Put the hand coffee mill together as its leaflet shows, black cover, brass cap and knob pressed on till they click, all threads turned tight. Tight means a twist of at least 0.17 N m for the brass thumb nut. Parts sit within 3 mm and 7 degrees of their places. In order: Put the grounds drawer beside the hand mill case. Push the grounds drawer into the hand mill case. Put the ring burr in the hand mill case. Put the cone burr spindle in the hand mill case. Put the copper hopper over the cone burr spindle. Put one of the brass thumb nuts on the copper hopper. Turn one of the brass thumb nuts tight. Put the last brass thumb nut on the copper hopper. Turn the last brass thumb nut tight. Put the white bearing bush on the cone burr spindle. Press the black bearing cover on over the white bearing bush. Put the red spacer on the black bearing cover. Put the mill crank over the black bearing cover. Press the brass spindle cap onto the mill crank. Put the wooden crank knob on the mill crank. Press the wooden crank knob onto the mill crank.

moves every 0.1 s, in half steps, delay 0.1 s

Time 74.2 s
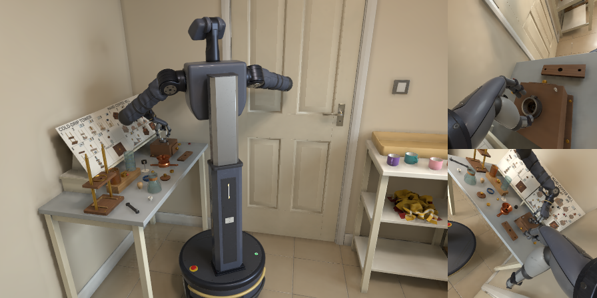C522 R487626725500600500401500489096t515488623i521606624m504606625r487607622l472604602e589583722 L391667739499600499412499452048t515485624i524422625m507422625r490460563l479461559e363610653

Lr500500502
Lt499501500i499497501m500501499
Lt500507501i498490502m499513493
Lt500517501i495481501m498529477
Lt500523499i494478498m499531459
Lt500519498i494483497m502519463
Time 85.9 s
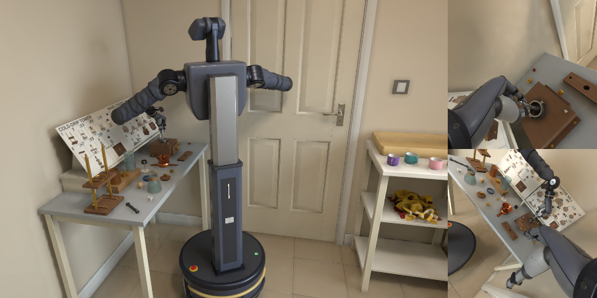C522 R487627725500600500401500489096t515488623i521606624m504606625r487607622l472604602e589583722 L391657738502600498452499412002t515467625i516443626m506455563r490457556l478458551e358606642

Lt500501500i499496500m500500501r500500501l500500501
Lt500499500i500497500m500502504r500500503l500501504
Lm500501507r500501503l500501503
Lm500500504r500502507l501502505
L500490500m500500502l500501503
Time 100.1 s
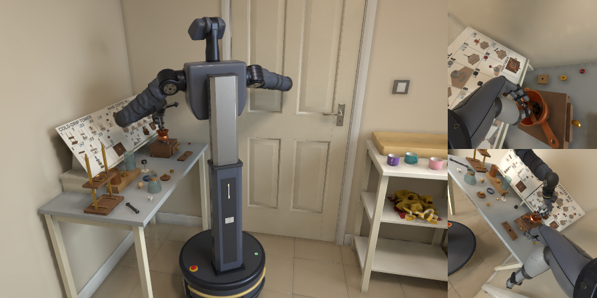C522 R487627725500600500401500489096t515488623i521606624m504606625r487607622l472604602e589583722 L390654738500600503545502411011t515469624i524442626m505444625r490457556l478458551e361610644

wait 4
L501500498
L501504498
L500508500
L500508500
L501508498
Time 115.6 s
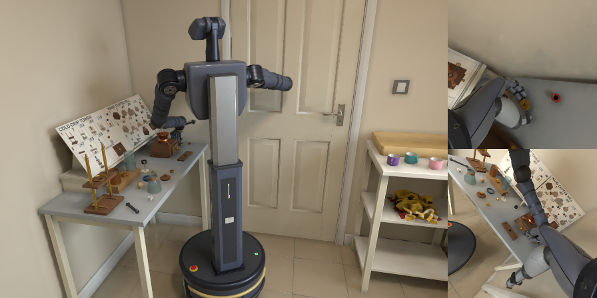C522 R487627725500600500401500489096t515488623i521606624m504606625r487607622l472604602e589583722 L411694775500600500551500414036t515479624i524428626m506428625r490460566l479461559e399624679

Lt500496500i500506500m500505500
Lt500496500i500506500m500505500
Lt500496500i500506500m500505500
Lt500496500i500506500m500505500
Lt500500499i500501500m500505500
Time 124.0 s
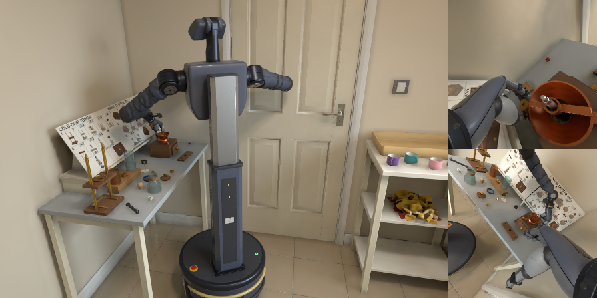C522 R487627725500600500401500489096t515488623i521606624m504606625r487607622l472604602e589583722 L381672754502600498459499409019t507472624i531442626m512434625r490458562l479459556e363608657

Lt508503500i496493500m492501500
Lt512501500i491492500m489505500
Lt512499500i491494500m491506500
Lt507495499i493499499m496506499
Lt501490499i496506499m501507499
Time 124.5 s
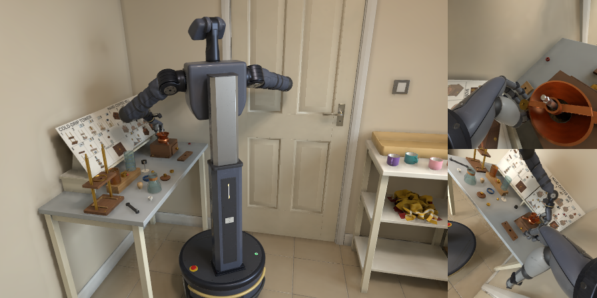C522 R487627725500600500401500489096t515488623i521606624m504606625r487607622l472604602e589583722 L381672755502600498459499409024t520474624i522433626m500437625r490458562l479459556e363608657

Lt497486497i498510498m504509498
Lt494488498i499510499
Li500509498m502504499
Lt495489497i501509498m502503498
Lt494489496i502510497m503503498
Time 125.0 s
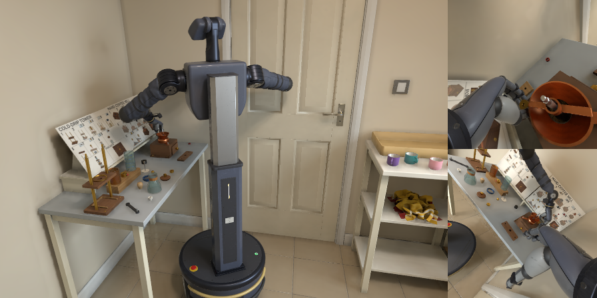C522 R487626725500600500401500489096t515488623i521606624m504606625r487607622l472604602e589583722 L381672755502600498459499409015t519470625i520437626m502442625r490458562l479459556e363608657

Lt494488496i502510497m504503497
Lt494487496i502511497m504503497
Li501511498m504504498
Lt496486496i500511498m503504498
Lt498485496i499511497m502505498
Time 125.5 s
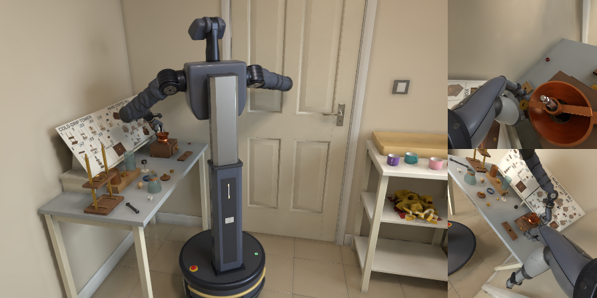C522 R487627725500600500401500489096t515488623i521606624m504606625r487607622l472604602e589583722 L381672754502600498460499409016t512470624i526441626m509437625r490458562l479459556e363608657

Lt498499500i502503500m502499500
Lt498502500i503500500m501497500
Lt498504500i504499500m500495500
Lt501503500i502498499m498496500
Lt506503500i498495500m494499500
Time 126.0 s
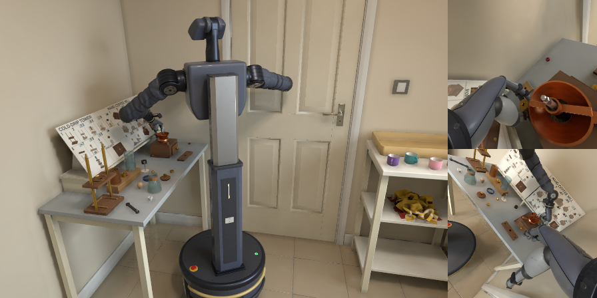C522 R487627725500600500401500489096t515488623i521606624m504606625r487607622l472604602e589583722 L381672755502600498459499409019t507472624i531442626m512434625r490458562l479459556e363608657

Lt511501500i493492500m490503500
Lt513500500i491492500m490506500
Lt509497500i492496500m494506500
Lt503492499i495503499m499507499
Lt498487498i497509499m503508498
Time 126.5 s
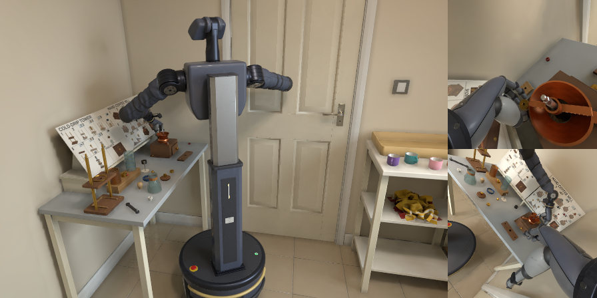C522 R487627725500600500401500489096t515488623i521606624m504606625r487607622l472604602e589583722 L381672754502600498459499409022t521473624i521433626m499438625r490458562l479459556e363608657

Lt497486497i499510498m504508497
Lt494489498i500510498m503504499
Lt494490497
Lt494489497i501510498m502503499
Lt494488496i502510497m503503497
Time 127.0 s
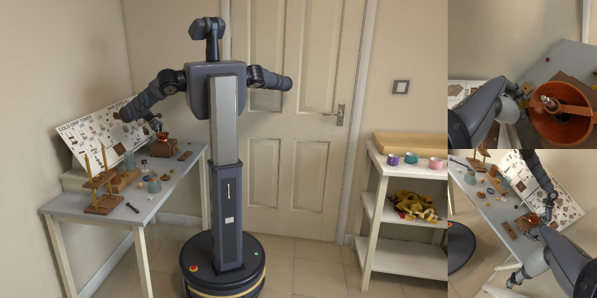C522 R487626725500600500401500489096t515488623i521606624m504606625r487607622l472604602e589583722 L381672755502600498459499409015t518470624i520437626m503441625r490458562l479459556e363608657

Li502510497m504503497
Lt495487496i502511497m504503497
Lt496486496i501511498m504504498
Lt496485496i500511498
Li498510497
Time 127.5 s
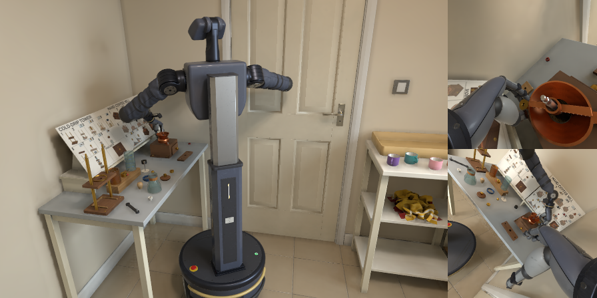C522 R487627725500600500401500489096t515488623i521606624m504606625r487607622l472604602e589583722 L381672754502600498460499409016t511470624i527442626m510437625r490458562l479459556e363608657

Lt498501500i502501499m502498500
Lt498504500i504499500m501495500
Lt500504500i504498500m500495500
Lt504504500i500496500m496498500
Lt509502500i495493500m491502500
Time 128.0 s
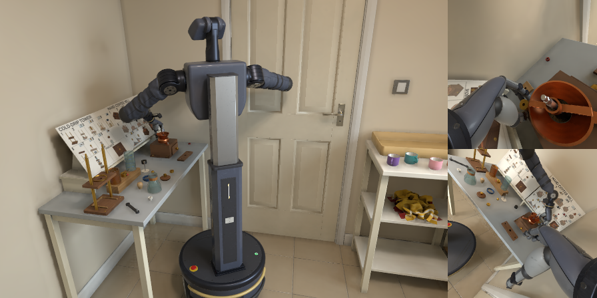C522 R487627725500600500401500489096t515488623i521606624m504606625r487607622l472604602e589583722 L381672755502600498459499409021t507473624i532442626m511432625r490458562l479459556e363608657

Lt512500500i491492500m489505500
Lt510498500i491494500m492506500
Lt505495499i494500499m497506499
Lt500489498i497507499m502508498
Lt498485497i498510498m504509497
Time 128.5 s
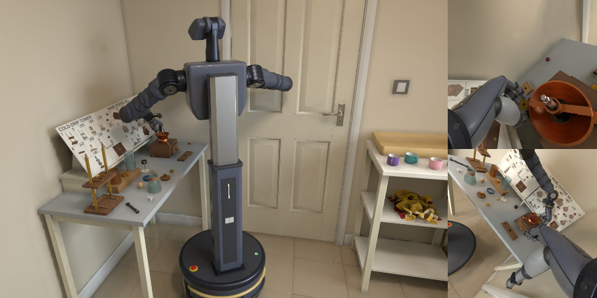C522 R487627725500600500401500489096t515488623i521606624m504606625r487607622l472604602e589583722 L381672755502600498459499409019t521471624i521435625m500439625r490458562l479459556e363608657

Lt495489498i499510498m503505499
Li500509498
Lt495489497i501509498m502503499
Lt495489497i502510498m503503498
Lt494488497i502510498m504503498
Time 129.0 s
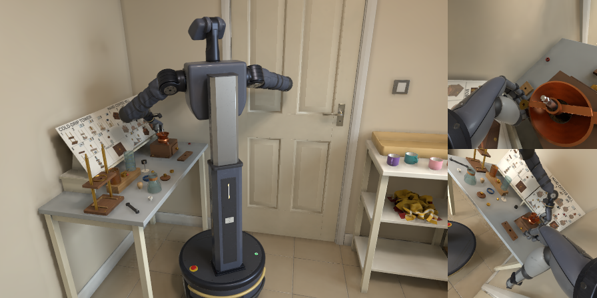C522 R487627725500600500401500489096t515488623i521606624m504606625r487607622l472604602e589583722 L381672755502600498460499409015t518470624i521438626m503441625r490458562l479459556e363608657

Lt494487496i502511497m504503497
Lt495486496i501511497m504504497
Li500511497
Lt498485496i499511497m502505498
Lt498500500i502503500m502499500
